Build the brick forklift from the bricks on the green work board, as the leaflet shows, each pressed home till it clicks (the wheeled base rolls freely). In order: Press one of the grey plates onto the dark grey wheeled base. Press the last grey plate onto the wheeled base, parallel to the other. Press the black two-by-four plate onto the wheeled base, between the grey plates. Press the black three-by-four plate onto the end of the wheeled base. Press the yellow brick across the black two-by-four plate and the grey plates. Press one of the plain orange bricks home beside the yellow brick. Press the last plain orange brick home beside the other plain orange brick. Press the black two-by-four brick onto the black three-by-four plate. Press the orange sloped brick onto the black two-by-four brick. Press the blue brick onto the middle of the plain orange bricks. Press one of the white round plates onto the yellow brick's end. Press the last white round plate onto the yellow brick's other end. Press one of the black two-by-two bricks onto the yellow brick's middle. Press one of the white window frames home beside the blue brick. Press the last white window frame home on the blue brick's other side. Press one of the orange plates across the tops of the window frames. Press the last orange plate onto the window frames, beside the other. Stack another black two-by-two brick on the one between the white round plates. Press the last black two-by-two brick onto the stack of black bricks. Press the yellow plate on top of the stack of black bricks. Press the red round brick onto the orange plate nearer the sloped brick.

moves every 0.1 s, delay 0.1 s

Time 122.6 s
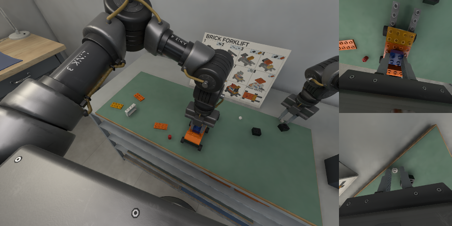C551 R642637352500600500554500416023e619549296 L531624330500600500589500454030e478529346 E519552

hold
R500501501500500500490
L500503500
L500501500
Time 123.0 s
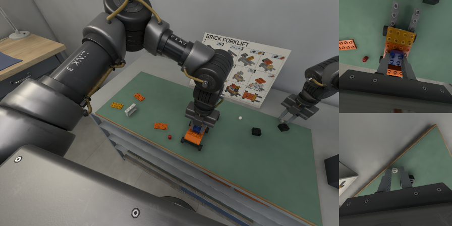C551 R642638352500600500554500416019e619549296 L531624330500600500589500454030e478529346 E519552

R501501501 L500500500
R501501500 L500500500500500500510
R500501500 L500500499500501500508
hold
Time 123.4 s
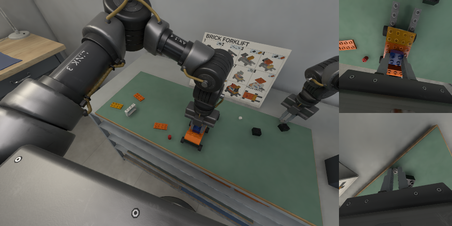C551 R642638352500600500554500416013e618549296 L531623329500600500589500454031e477528345 E519552

hold
hold
R500501500500500501487
hold
hold
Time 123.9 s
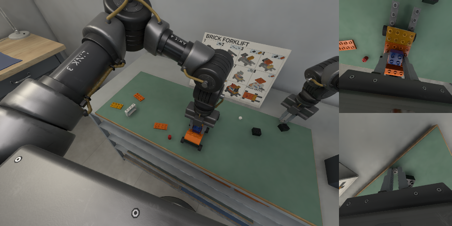C551 R642638352500600500554500416013e618550296 L531624329500600500589500453038e478528345 E519552

hold
hold
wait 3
R500493500 L499492501
R498484500 L497483502
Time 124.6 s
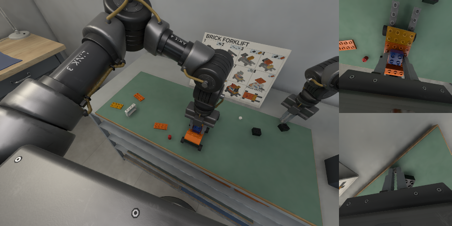C551 R642637352499600500554500416008e618549296 L530622329500600500589500453038e477528345 E519552

R488474499500498500500 L487475506
R475471497500496499500 L475473510500501500491
R459472497500494500500 L461481516500502500500
R448478497500493500500 L452492521500502500500e452489510
